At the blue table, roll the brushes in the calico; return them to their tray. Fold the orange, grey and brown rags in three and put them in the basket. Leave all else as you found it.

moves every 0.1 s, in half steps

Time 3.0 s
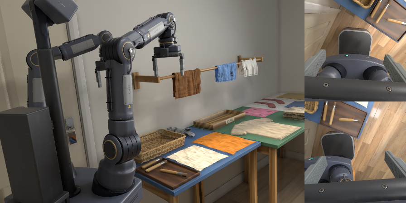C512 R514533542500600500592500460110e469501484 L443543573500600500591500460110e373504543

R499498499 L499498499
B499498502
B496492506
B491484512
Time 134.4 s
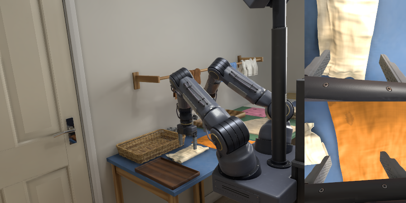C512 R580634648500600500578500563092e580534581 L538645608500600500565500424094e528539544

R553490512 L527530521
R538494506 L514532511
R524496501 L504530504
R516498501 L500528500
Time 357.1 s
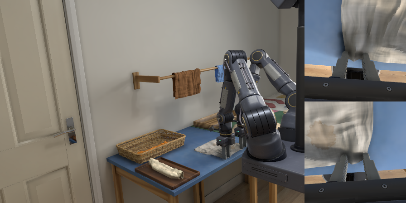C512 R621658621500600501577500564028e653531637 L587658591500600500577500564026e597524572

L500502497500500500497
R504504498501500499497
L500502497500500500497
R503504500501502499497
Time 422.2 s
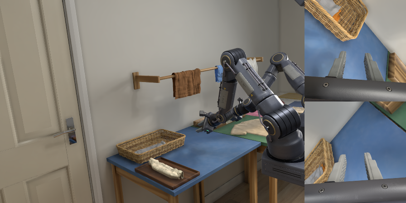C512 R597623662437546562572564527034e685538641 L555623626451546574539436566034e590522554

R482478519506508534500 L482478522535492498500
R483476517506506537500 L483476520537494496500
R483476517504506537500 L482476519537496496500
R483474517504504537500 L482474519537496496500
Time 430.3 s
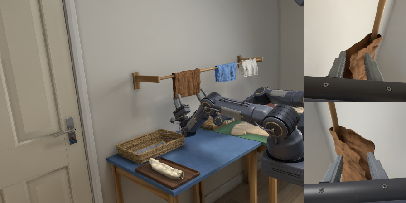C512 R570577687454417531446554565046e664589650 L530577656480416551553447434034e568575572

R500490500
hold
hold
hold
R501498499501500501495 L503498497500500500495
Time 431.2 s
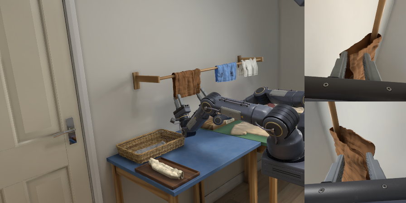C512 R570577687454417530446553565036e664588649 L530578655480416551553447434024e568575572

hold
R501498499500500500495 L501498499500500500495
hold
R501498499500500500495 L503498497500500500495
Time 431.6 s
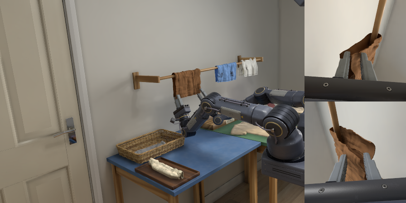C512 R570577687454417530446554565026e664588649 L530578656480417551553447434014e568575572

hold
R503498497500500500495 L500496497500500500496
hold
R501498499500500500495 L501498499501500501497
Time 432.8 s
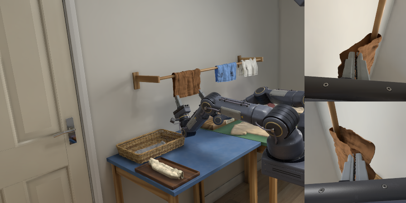C512 R570577687454417531446554565002e664588649 L530577656480416551553447434002e568575572

hold
hold
R503498497501500499505
hold
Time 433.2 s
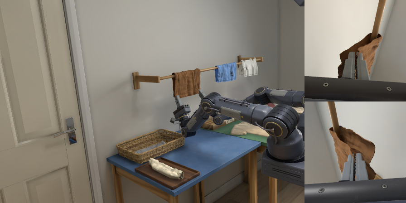C512 R570577687453417530446554565002e664588649 L530577656480417551553447434002e568575572

hold
hold
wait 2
R508496491496500499500 L510496490497500497500
R515494484493500496500 L521494481493500496500
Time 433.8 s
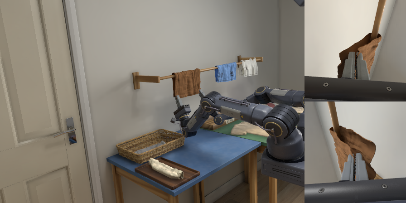C512 R571577686452418532447556564002e665587650 L531577655479418553553445435002e567574571

R524492478491500492500 L528488474490500493500e505442491
R525494477490500490500 L529490472489500492500
R529494475487500490500 L530488471488500489500
R526492473486500489500 L530488468487500488500
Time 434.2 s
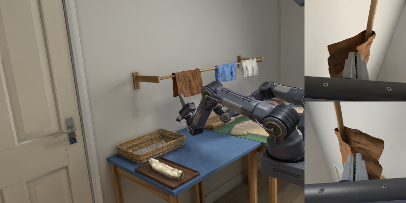C512 R576576682447424539451564559002e674581653 L537576649473424559548436440002e568560568

R526486470483500486500e551464510 L530482465484500488500
R528482468481500485500 L529480464481500485500
R532474464477500481500 L530474463477500481500
R532470461474500478500 L530470463474500478500
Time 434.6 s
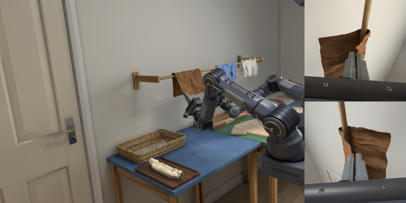C512 R582572675438439549460578548002e685571655 L543571642465438570540422451002e570544560

R530464460473498477500 L530464463471500478500
R527464463474500478500 L527464463473500477500
R528458465474500478500 L528458465474500478500
R525456468474500481500 L525458468476500479500
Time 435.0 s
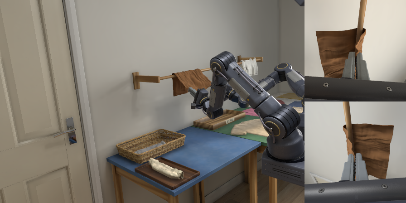C512 R588564668430459559474591532002e696555651 L549564635456458580526409467002e576525546

R526452470474500481500 L523454470476500479500
R526452470474500478500 L522450468473500479500
R526452470474500478500 L523450467473500479500
R525452468474500478500 L526452467474500478500
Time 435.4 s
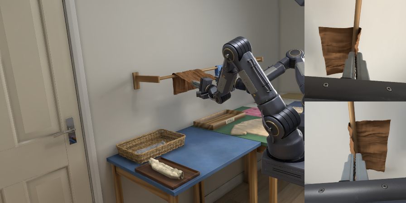C512 R593556663426479563486598517002e706535640 L553555629452478585514403482002e585511525

R528454468474500478500 L526454467474500478500
R528454468474500478500 L526454467474500478500
R528456465473502479500 L526456464474500478500
R529460467473502479500 L526460464474500481500
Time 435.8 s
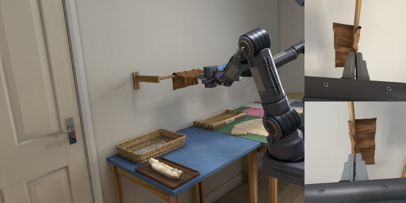C512 R599545655425505565504600496002e716516618 L559545622450504586496400503002e594505504

R528468468477500481500 L525468468477500481500
R525474471480500483500 L523474473480500483500
R522476474481500485500 L522476474481500485500
R522478474481500485500 L521478473481500485500
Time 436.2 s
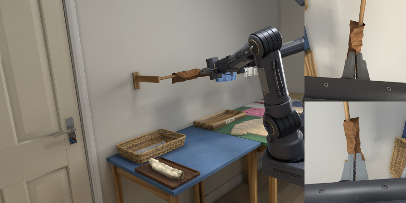C512 R604540650426523563516597482002e720507595 L564539616452522585485403517002e599505492

R524482475483500486500 L521482473483500486500
R522482474481502488500 L522484474483500486500
R525482471478502485500 L523484470480500483500
R529482464477500481500 L528484465477500481500
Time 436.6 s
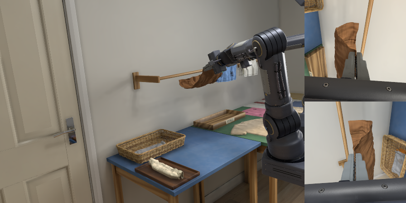C512 R609536645430539560525592469002e722505583 L568535610455538581474408529002e600506486

R532482458476498479500 L536482460476500479500
R534482455474498478500 L539482457473500479500
R537484453471500478500 L540484455471502478500
R537488453471500478500 L537488455473502477500
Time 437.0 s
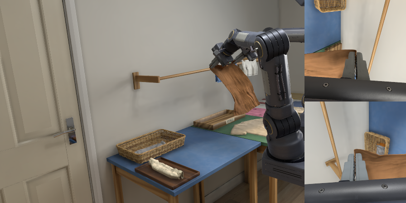C512 R616532635437559550538580454002e725505579 L576532602463559572461420545002e600507482

R534496455473500477500 L536494457474500478500
R534502458473500477500 L534502458473500477500
R532510461474500478500 L532510464471500478500
R532516464473500479500 L530516465471500478500
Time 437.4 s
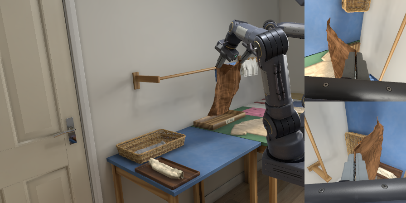C512 R623533627448577537550563440002e726505581 L583533594474577559450437559002e600507483

R530520465473500477500 L530520465471500478500
R528524468473500477500 L528522465474500478500
R523528470473500477500 L525528468474500478500
R522534471471500478500 L522534471473500477500
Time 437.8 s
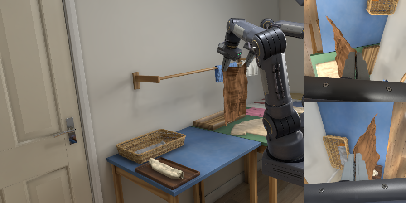C512 R628538621462590520559541430002e723505586 L588538587488589543441458569002e600506486

R518530478477500481500 L518530478477500481500
R512522487486500489500 L511520488486500489500
R507514490493500493500 L507514493491498495500
R506512494494500494500 L504512493494498494500
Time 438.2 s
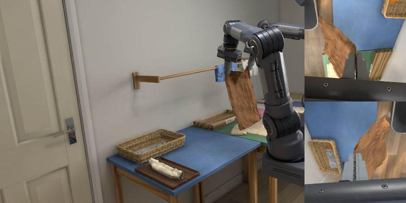C512 R630543618470595511561529427002e721506590 L590542585495594534438470573002e600506489

R506512494494500494500 L504512493494500494500
R506512494493500496500 L504512493493500496500
R504512493496500496500 L506512494494500497500
R506512494496500496500 L506514494496500496500
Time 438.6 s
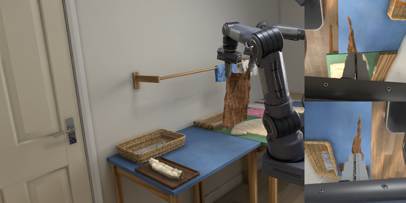C512 R631546617473596508562524426002e721506592 L591545584498595530437475574002e600506490

R504512493494500494500 L506514494494500494500e487502507
R506512494493500496500 L506514494494500494500e482504507
R504516493491500495500 L504518493491500492500e475506509
R508534489487500490500e492506526 L510536487486500486500e463510512
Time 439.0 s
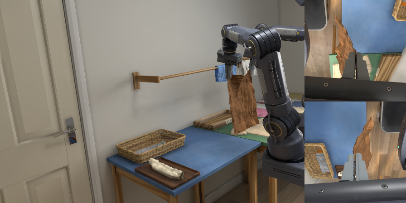C512 R632549616477597502563517424002e720506594 L592548583501597526436480575002e598506491

R511552486481500485500e490510543 L512556481480500481500e452512518
R511554491483500486500e491512544 L511562483480500481500e451514519
R507546493487500488500 L507554487484500485500
R507542493490500490500 L507542493489500492500
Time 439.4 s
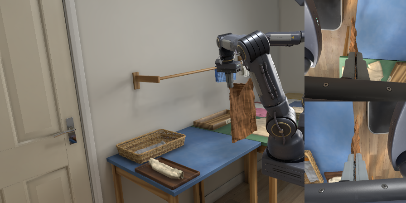C512 R633560615487599491564502423002e718508602 L593560581512598514435497576002e590508494

R504536493490500493500 L506536494490500493500
R504530496493500496500 L504530496493500493500
R504522496496500496500 L503522497496500496500
R504512496 L501510496
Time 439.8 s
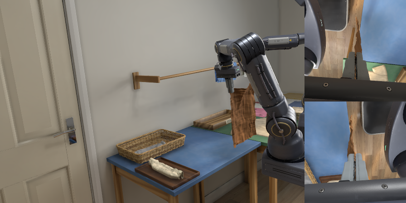C512 R634566614490599486564496423002e717510606 L594566580516598509435503576002e586509497

hold
hold
L501500499
hold
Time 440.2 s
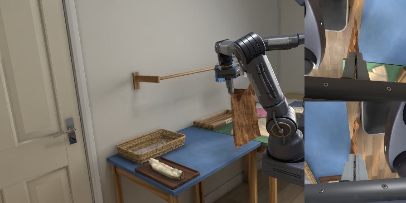C512 R634566614490599487564496423002e716510606 L594566580515598509435503576002e586509497

hold
hold
hold
hold
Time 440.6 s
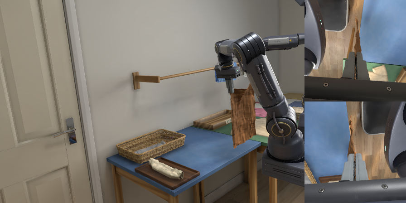C512 R634566614490599487564496423002e716510606 L594566580515598509435503576002e586509497

hold
hold
hold
hold
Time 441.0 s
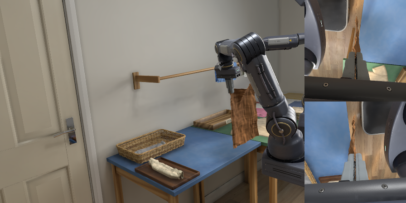C512 R634566614490599487564496423002e716510606 L594566580515598509435503576002e586509497

hold
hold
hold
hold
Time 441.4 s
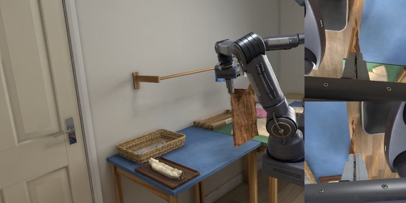C512 R634566614490599487564496423002e716510606 L594566580515598509435503576002e586509497

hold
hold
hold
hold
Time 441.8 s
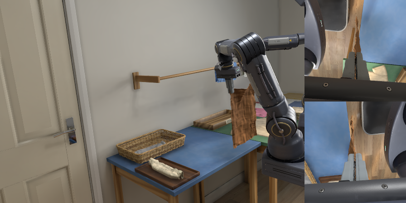C512 R634566614490599487564496423002e716510606 L594566580515598509435503576002e586509497

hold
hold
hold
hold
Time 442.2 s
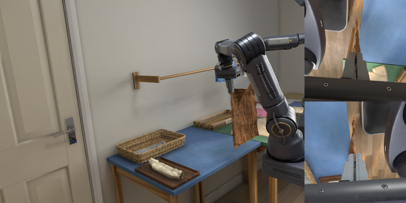C512 R634566614490599487564496423002e716510606 L594566580515598509435503576002e586509497

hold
R500520500 L501520499
R500542500 L500542500
R500560503 L497560500
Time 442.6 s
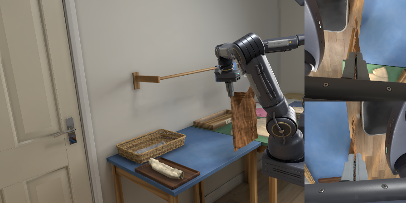C512 R634572614490599487564496423002e716510607 L594572581515598509435503576002e586510497

R500562503 L496562502
R499562504 L496562502
R497554506500500500500 L496554504500500500500
R493548510499500499500 L492548509499500499500
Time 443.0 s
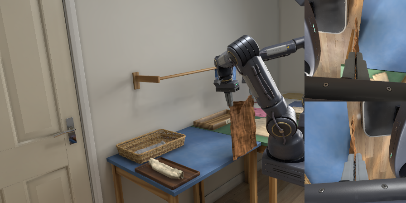C512 R633585615490599486564496423002e715512611 L592584581516598509435504576002e582511499

R489542514497500497500 L488542513497500497500
R485536519496500496500 L483536517496500496500
R485526522494500497500 L482526519494500494500
R482518524491500495500 L481518523491500495500
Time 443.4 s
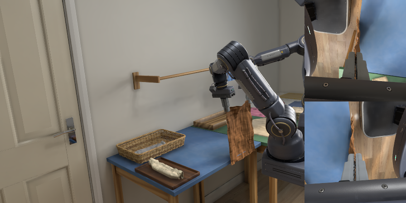C512 R630592620493598482564491424002e710516620 L588591585519598505435509576002e574516505

R481512526491500492500 L478512526490500493500
R478510529490500490500 L477510527490500493500
R477508527491500492500 L477508527491500492500
R477510527491500495500 L478510529493500493500
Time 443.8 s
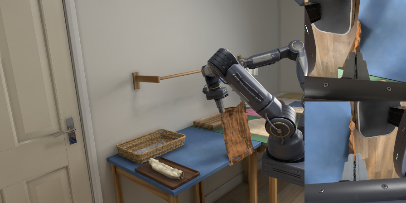C512 R625594625499597476563482424002e702523629 L584593591524597499436517575002e567522514

R477512527493500493500 L477512527493500493500
R479514527494500494500 L478514526494500494500
R478516526496500496500 L478516526493500496500
R479520524494500497500 L479520524494500497500
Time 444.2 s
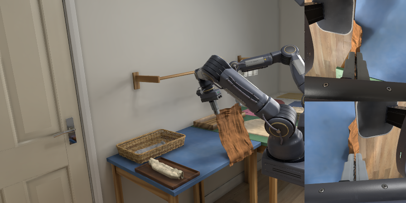C512 R620597631503596472562476425002e695529635 L579597597528596494437523574002e562528523

R481524523496500496500 L481524523497500497500
R482530524497500497500 L481532523497500497500
R482534522499500499500 L482536522497500497500
R482538522499500499500 L485538522
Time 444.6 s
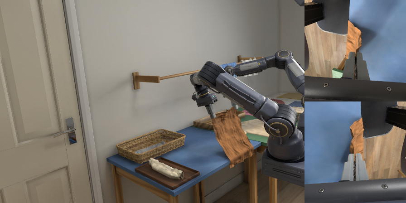C512 R616603637505595469562473426002e689535640 L575603602530595491438527573002e558534530

R485538519499500499500 L485536519499500499500
R486536517 L485536519
R486532517 L485532519
R486530517 L486530517
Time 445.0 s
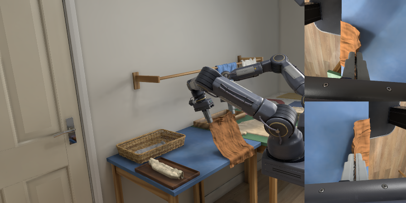C512 R612612641506595468562472427002e685540643 L571611607531595490438528573002e556540535

R488528516 L489528514
R489524512 L489524512
R492518509 L492518509
R496510504 L496510504
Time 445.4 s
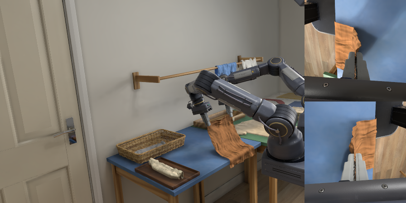C512 R610617644505595468562472427002e681544644 L568616609531595490438528573002e555543538

hold
hold
hold
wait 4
R494506506499500499500 L494506506499500499500
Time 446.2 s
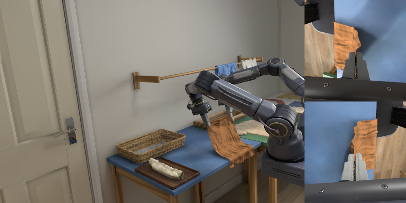C512 R610617644505595468562472426002e681545645 L568617610531595490438528573002e555544539

R489514514497500497500 L489512514497500497500
R483520520496500496500 L482520522496500496500
R482522524496500496500 L481524523496500496500
R479524524496500496500 L481524523494500497500
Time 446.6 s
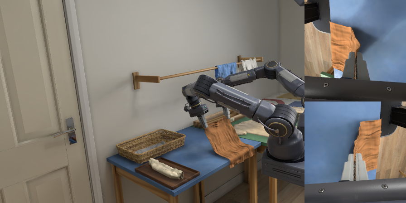C512 R606621648508594466561468427002e676550646 L565620614534593488439532572002e554550544

R479524524496500496500 L481524523496500499500
R481524526497500497500 L479524524497500497500
R482524524497500497500 L479524524497500497500
R481524523497500497500 L479524524
